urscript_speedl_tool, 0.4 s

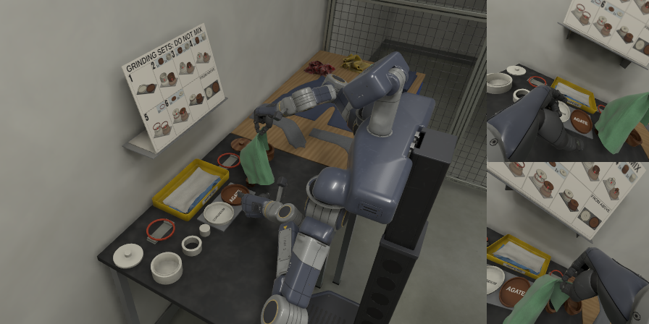R 63 850 1245, -22 97 10, -77 -23 59, 0, tips 15 34 124, 17 49 124, 7 45 62, -10 43 56, -22 42 51. L 41 974 1030, 3 49 87, 100 1 -4, 58, tips 15 3 124, 15 -96 126, 6 -44 75, -10 -40 66, -21 -39 60. Base. Camera 1170, 0 63 78, 100 -1 0

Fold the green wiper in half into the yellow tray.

speedl(in_tool([0.075, 0.032, -0.008, -0.03, -0.01, 0.08]), a=5) # right
rq_move(255) # right
set_thumb([0.000, 0.000, 0.000]) # right
set_index([0.000, 0.000, 0.000]) # right
set_middle([0.000, 0.000, 0.000]) # right
set_ring([0.000, 0.000, 0.000]) # right
set_little([0.000, 0.000, 0.000]) # right
speedl(in_tool([0.013, -0.027, -0.001, 0.14, 0.04, -0.08]), a=5) # left
rq_move(101) # left
set_thumb([0.000, 0.000, 0.000]) # left
set_index([0.000, 0.000, 0.000]) # left
set_middle([0.000, 0.000, 0.000]) # left
set_ring([0.000, 0.000, 0.000]) # left
set_little([0.000, 0.000, 0.000]) # left
set_base([0.000, 0.000, 0.000])
